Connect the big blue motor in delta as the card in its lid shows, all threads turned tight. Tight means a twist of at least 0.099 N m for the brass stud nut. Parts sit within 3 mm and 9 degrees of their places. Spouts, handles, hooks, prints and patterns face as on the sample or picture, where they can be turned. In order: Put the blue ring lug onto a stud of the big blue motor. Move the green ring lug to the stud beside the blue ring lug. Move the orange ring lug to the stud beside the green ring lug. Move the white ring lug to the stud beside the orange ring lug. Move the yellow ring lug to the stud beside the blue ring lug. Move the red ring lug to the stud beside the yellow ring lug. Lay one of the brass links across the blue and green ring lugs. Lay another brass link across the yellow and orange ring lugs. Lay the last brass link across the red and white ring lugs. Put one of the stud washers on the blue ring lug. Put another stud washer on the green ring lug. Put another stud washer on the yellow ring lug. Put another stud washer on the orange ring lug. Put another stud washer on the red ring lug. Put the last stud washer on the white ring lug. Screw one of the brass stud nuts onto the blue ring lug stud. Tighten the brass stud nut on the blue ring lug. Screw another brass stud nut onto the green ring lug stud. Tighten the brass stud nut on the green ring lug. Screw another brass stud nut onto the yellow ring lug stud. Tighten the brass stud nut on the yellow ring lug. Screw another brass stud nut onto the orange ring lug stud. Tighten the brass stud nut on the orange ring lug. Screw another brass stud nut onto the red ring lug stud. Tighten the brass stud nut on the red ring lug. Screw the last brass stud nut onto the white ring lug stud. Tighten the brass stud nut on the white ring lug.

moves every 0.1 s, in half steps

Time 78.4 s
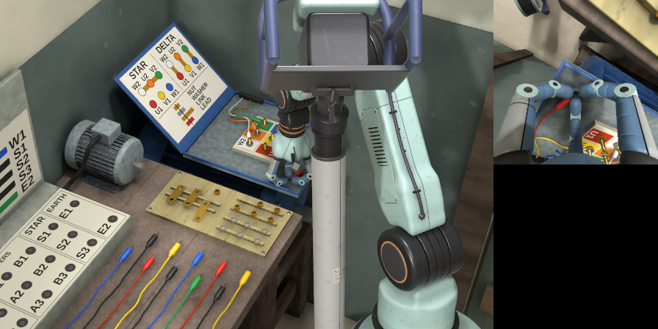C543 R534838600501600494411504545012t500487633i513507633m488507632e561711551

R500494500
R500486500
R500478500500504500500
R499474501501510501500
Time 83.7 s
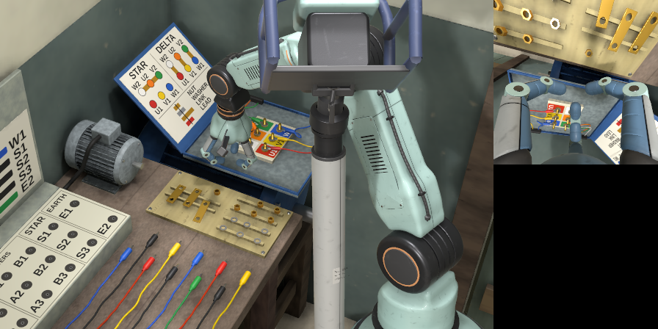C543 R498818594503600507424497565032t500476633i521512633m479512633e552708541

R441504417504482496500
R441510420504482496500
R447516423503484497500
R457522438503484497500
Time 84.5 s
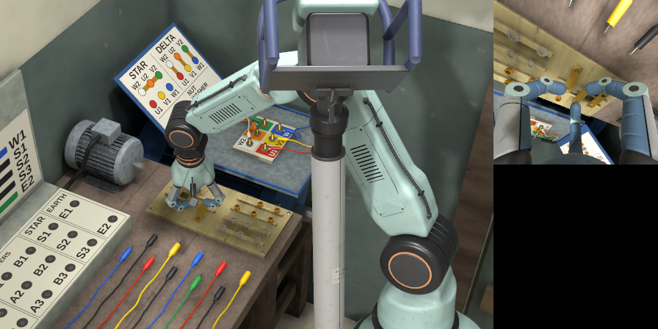C543 R481825570506599515410499543032t500476633i521512633m479512633e541710533

R499512499503490497500
R501506499501494499500
hold
hold
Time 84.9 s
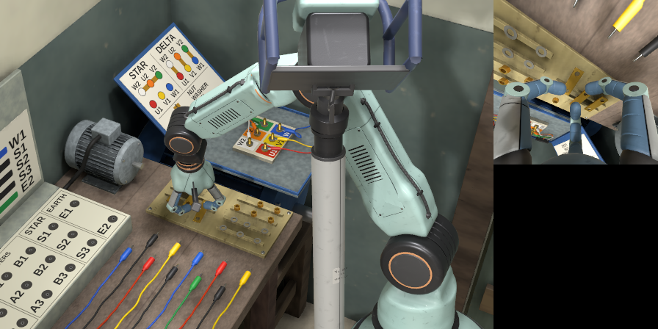C543 R481827569507598517407500538032t500476633i521512633m479512633e540711533

hold
hold
R500510506
R501520510
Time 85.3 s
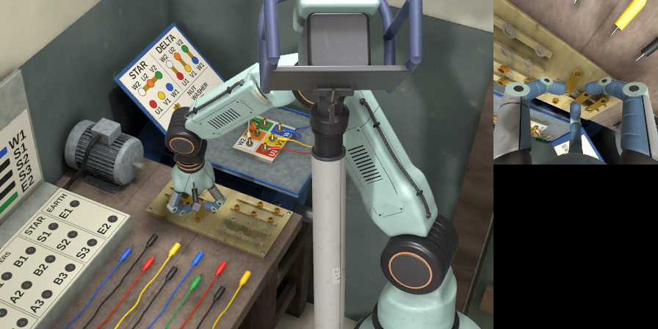C543 R481828570507598517407500538032t500476633i521512633m479512633e540711534

R500526508501500499500
R500528506
R501524501
R501518501
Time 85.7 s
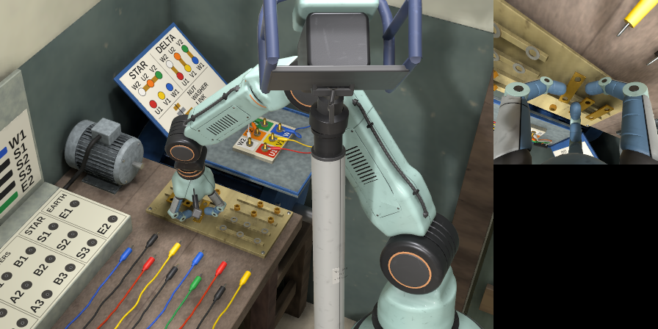C543 R481833571507598517407500538032t500476633i521512633m479512633e537714535

R500514500
R500510500
R500506500
hold
Rm500501501
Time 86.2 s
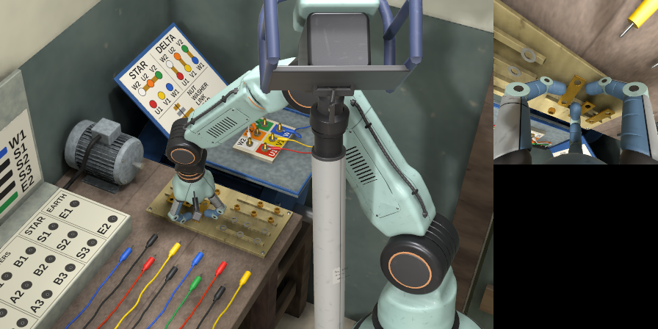C543 R481835571507598518407500538032t500476633i521512633m479511632e536715536

R500502500500500500500
Rt500505500i496498500m504499501
hold
Rt500505500i496498500m504498501
Rt500499500i496497500m504498501
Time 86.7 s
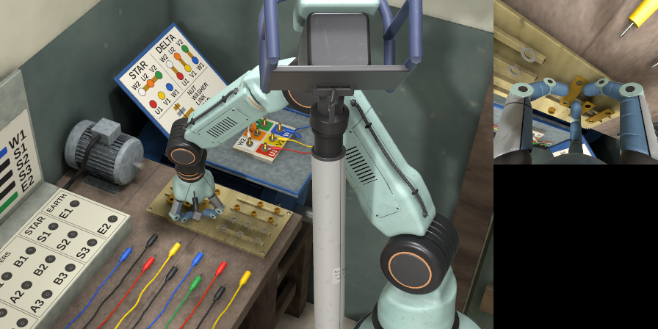C543 R481835572507598518407500538024t500480633i517510633m482510632e536715536

hold
R501502499t500501499i499499499m501499499
Rt500504498i497498497m502498498
hold
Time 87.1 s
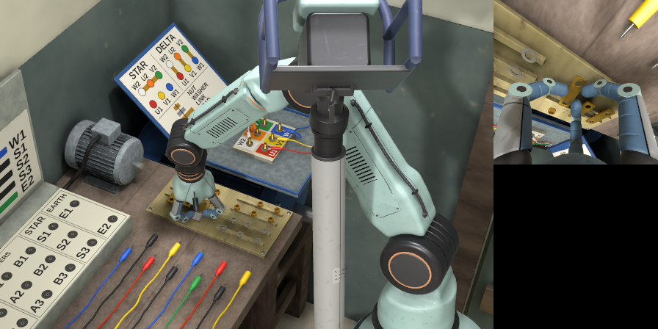C543 R481835571507598518407500538021t500480632i515509632m485510631e536714536

Rt500504498i497497498m503498498
hold
hold
hold
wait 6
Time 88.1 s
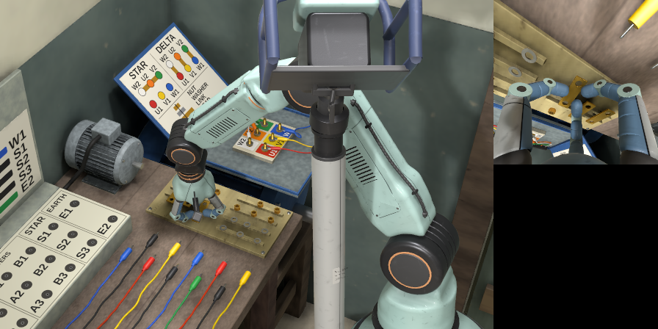C543 R481835571507598517407500538020t500480632i514509632m486510631e536714536

R500494500m501497499
R500484500500498500500
R500476503499490499500
R504472510497482497500
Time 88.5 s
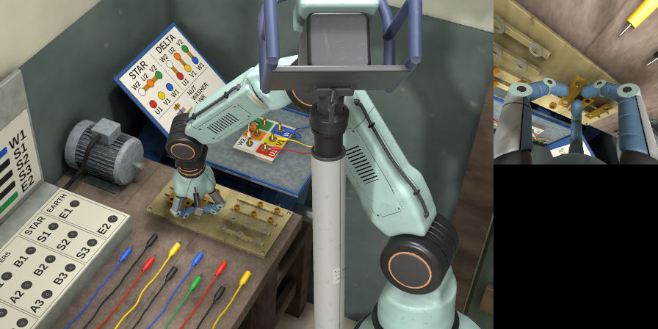C543 R482831572507598517406501533020t500480632i514509632m486509631e538713535

R514466525494474497500
R526464542494470497500
R536466561496468496500
R543472573496466496500
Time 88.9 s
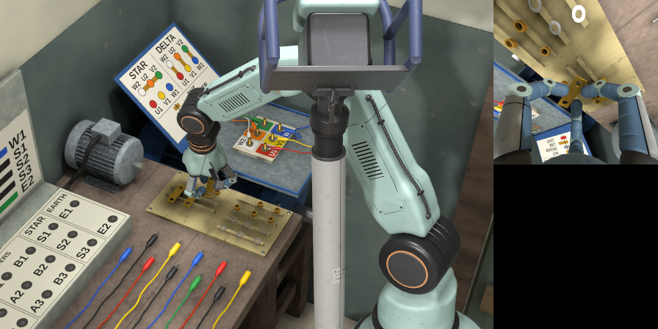C543 R488824582506599514401504510020t500480632i514509632m486509631e544710537

R547478577493466496500
R547482577493466496500
R547486580496464496500
R547492580497466497500
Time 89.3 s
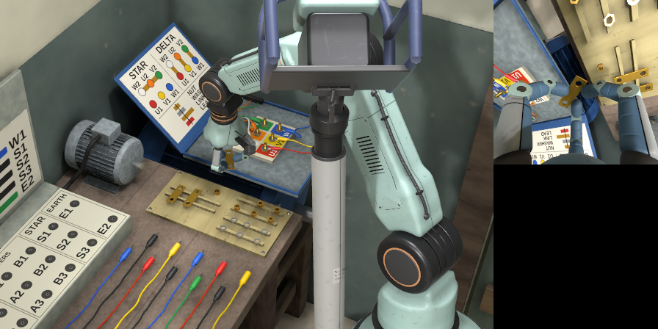C543 R499820600505599510402506483020t500480632i514509632m486509631e549710543

R547494580497466497500
R547496583496464496500
R547500580494466497500
R549502582496466499500t500504498m500497499
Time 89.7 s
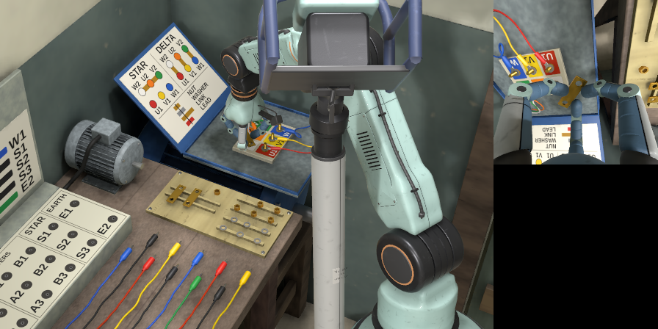C543 R509820617504600507409506458020t500480632i514509632m486509631e552714551

R549504582496464499500
R549506582497464497500
R546512579499466499500
R543516573497466500500
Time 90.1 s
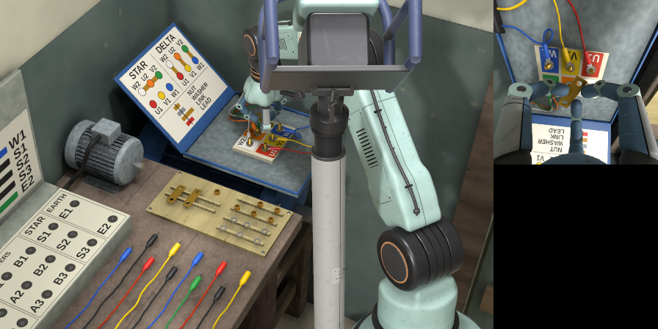C543 R520822635503600504424505435020t500480632i514509632m486509631e554722561

R537518562496466499500
R527522546497466500500
R516522527497464500500
R506520511497466500500
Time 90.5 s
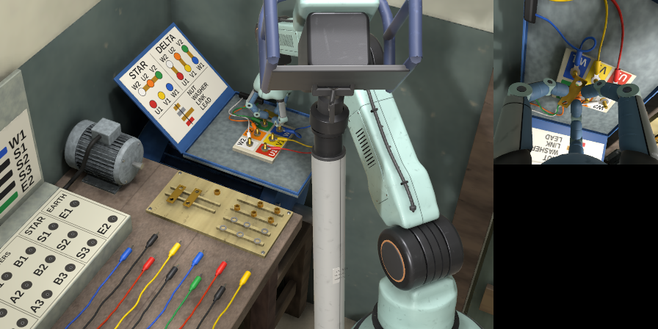C543 R525826644502600501444502417020t500480632i514509632m486509631e556729568

R503516503497472500500
R500512500499480501500
R500506500499488501500
R500502500500496500500
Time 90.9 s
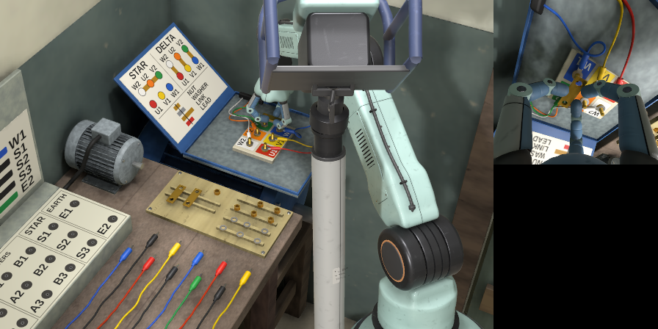C543 R525828644501600500455500411020t500480632i514509632m486509631e556731570

hold
hold
Ri499496499m500497500
hold
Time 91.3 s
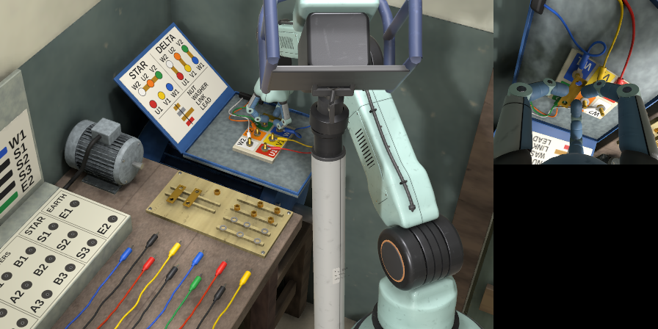C543 R525828644501600500455501411020t500480632i514509632m486509631e556731570

hold
R499504501500498500500
R500510503500496500500
R500512503500496500500
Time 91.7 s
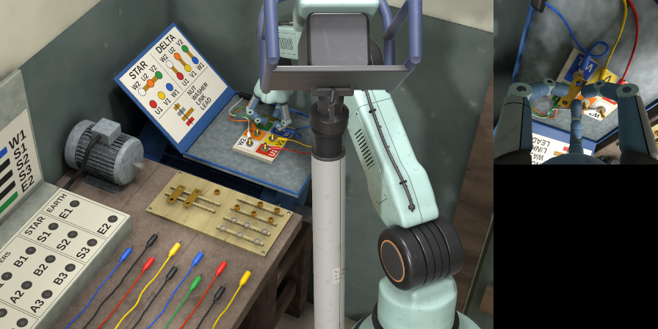C543 R525830644501600500457501410020t500480632i514509632m486509631e556732570

R500512500500496500500
R500510500
R500508500
hold
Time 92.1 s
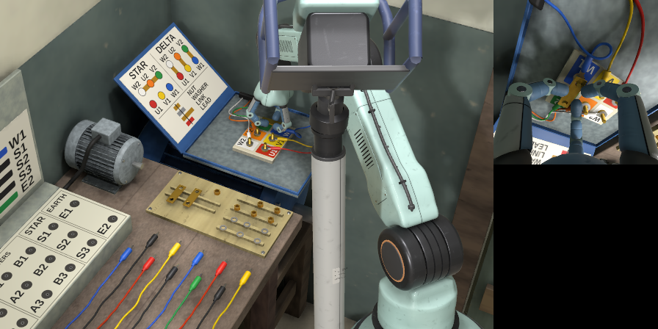C543 R525832644501600500458501409020t500480632i514509632m486509631e555733571

R500502500
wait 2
Rt500503498i499497499m499498500
Rt500501500i500499500m500499500
Rt500499500i501501500m499501500
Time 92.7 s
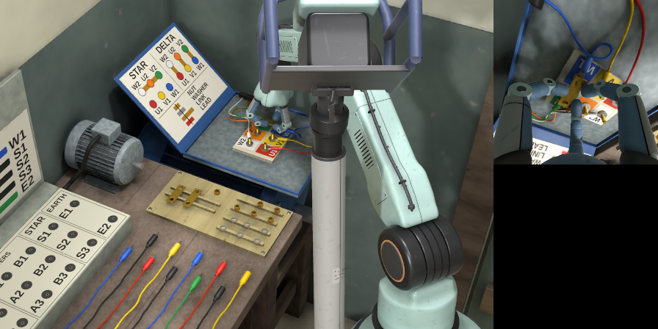C543 R525832644501600500458501409020t500480633i514509632m486509632e555733571

Rt500497500i503502500m497502500
Rt500495500i504503500m496503500
Rt500497500
Ri504502500m497501500
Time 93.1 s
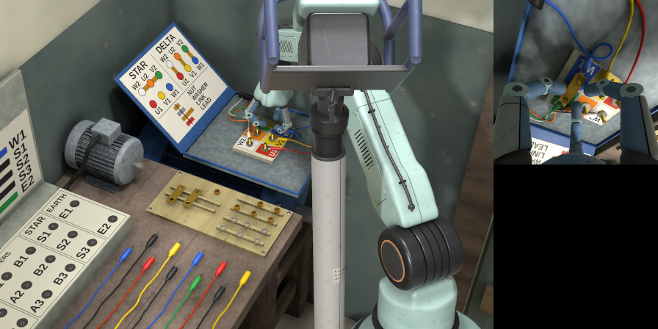C543 R525832644501600500458501409029t500476632i518512632m482512632e555733571

Ri503501500m497500501
hold
hold
hold
R500488500
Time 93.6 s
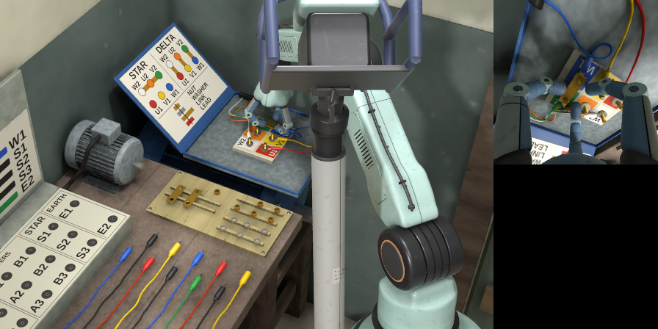C543 R525832644501600500458501409032t500475632i520512632m480512632e555733571

R497474497500502500500
R487462485500510500500
R473460471500520500500
R459466456500528500500
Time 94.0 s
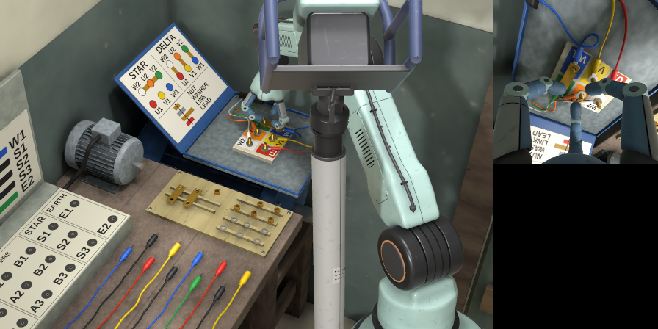C543 R522825641501600501451501413032t500475632i520512632m480512632e555729567

R449474447499534501500
R443480441499538501500
R442486440497538500500
R442490440497538500500
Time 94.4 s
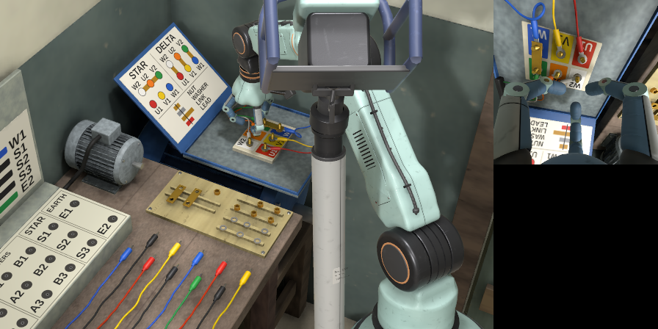C543 R510820628501600500429501429032t500476632i520512632m480512632e551723560

R443492441500536500500
R444496442500536500500
R443496441499538501500
R443498441499538501500
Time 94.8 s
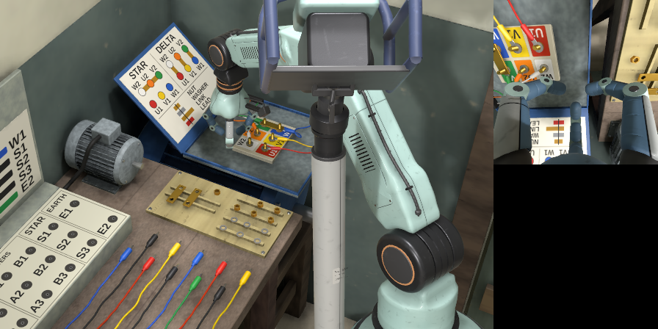C543 R497819615501600500412501452032t500476632i520512632m480512632e547720554

R443500441499538501500
R443502441499538501500
R443504441499538501500
R444506442499536501500
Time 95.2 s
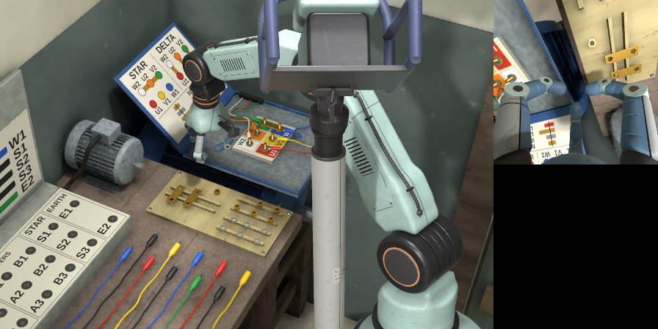C543 R484819602501600500402500480032t500476632i520512632m480512632e542719549

R443508441499536501500
R443512441500538500500
R446514444500538500500
R454518452499536501500
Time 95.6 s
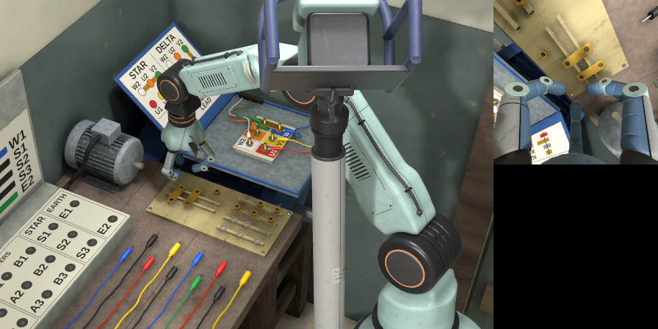C543 R472822589501600500400501508032t500476632i520512632m480512632e536721545

R466522464499536501500
R477524478499538501500
R490520490499538501500
R497516497499532501500
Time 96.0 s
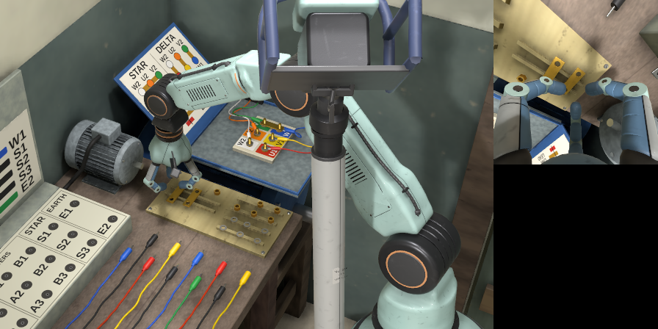C543 R466826584500600499407500536032t500476632i520512632m480512632e532723544

R500512500500522500500
R501506501500512500500
hold
hold
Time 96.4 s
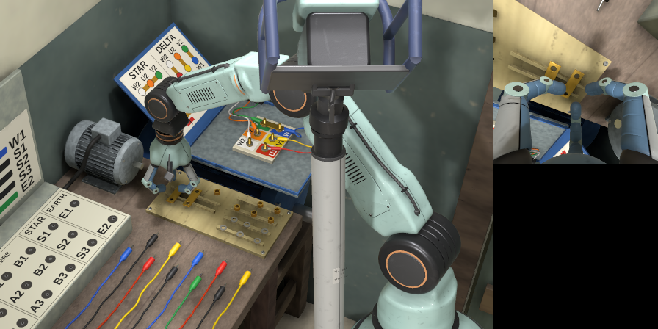C543 R466828584500600499411500546032t500476632i520512632m480512632e532724544

hold
hold
R500508500
R500516500
R500522500
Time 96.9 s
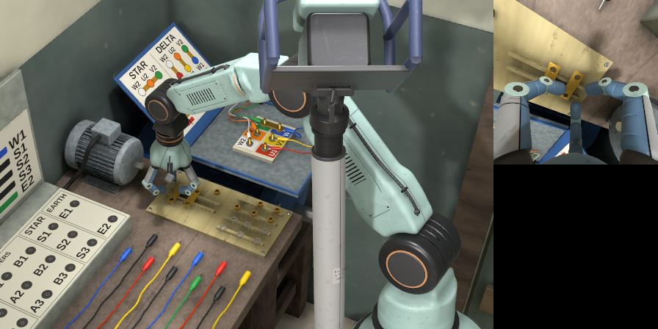C543 R466830584500600499411500546032t500476632i520512632m480512632e531724545

R500522500
R500518500
R500514500
R499510501
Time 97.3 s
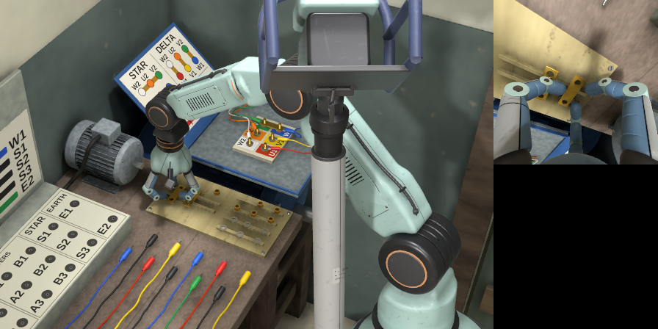C543 R466834584500600499411500546032t500476632i520512632m480512632e530726546

R499506501
hold
hold
R499502499t500506500i496497500m504498500
R499502499499500499500
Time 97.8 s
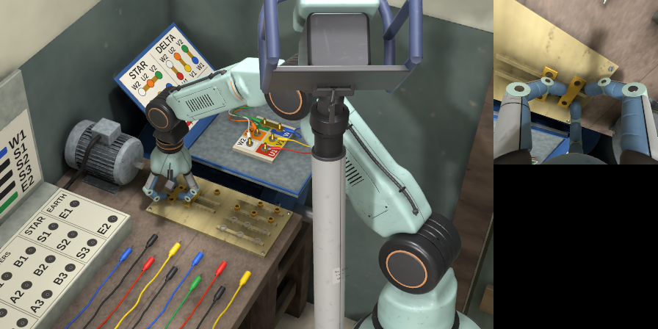C543 R466834584500600499411501546027t500479632i519511632m482510632e530726546

R500502500497500494500
R500502500496500490500t500498500i496497500m500500501
R500504500496500493500t500500499i498498498m502498499
Rt500502498i496497497m504497497
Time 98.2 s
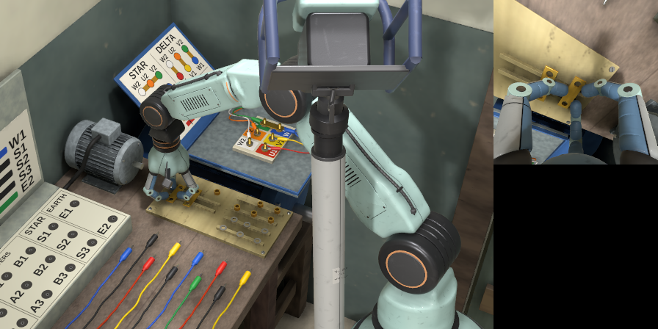C543 R466834584505600497411506546022t500479632i515509632m484510631e528729546

R500502500499500499500m503498498
Rm503498499
Rt500503499
Ri498498499
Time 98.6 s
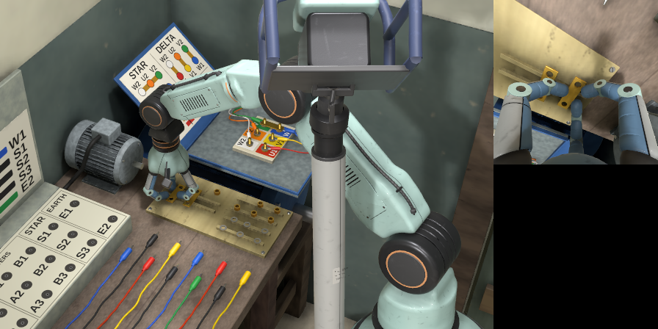C543 R466834584505600496411507546020t500480631i515509631m486509631e528729547

hold
hold
R500494500
R500486500500502500500
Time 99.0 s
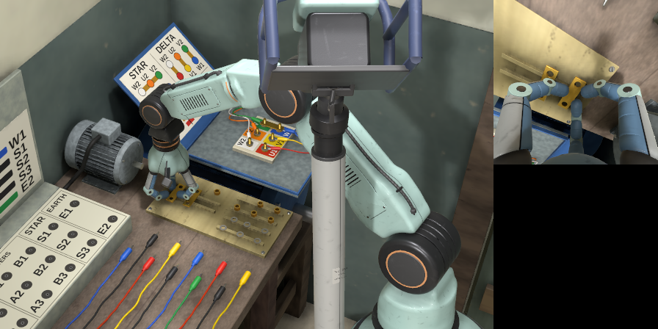C543 R466834584505600496411507546019t500480632i514509631m487509631e528729547

R501478501500510500500t500504499i497498499m502497499
R507472507501518501500
R520466520503526500500
R534462534503534500500
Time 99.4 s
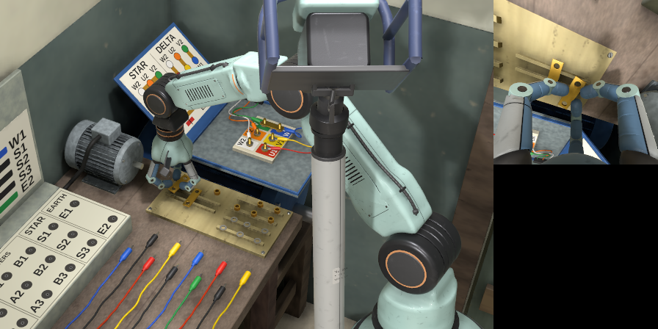C543 R469827587505600497420506560018t500480633i513509631m487509631e531726546

R546464545503536500500
R554472553500536500500
R556480558500536500500
R556484558503536500500
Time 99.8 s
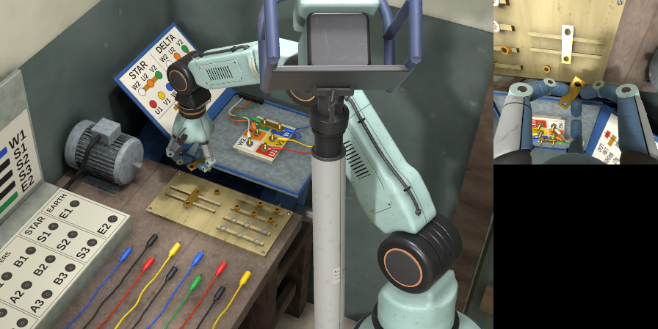C543 R481821599503600497440505580018t500480633i512509631m487509631e538722549

R560488559503538500500
R560492559503536500500
R557494559503534500500
R558496560503536500500
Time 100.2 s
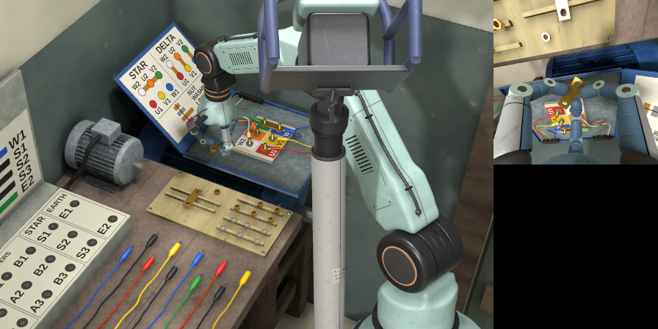C543 R494819612502600498464503593018t500480633i512509631m487509631e544720553

R558498558501536499500
R558502558500536500500
R557504559501536501500
R558506560503536500500
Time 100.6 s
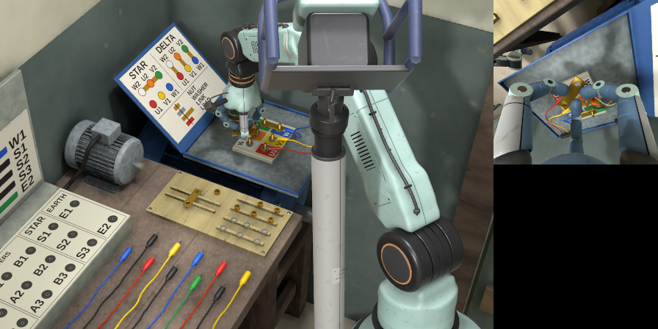C543 R507820625501600498491502600018t500480633i512509631m487509631e550722558

R556512558503536500500
R554516556503536500500
R548518548501536501500
R537522536501536501500
